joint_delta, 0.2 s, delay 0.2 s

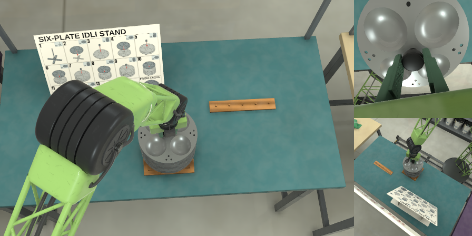R joints -7 48 106 0 26 136, 841 97 194, 0 0 -100, 78 -62 0, 34. Torso joints 873. Base. Camera 505 -193 1497, 28 21 -93, 62 -78 1

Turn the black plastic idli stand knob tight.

R500500500500500797490 B500500500
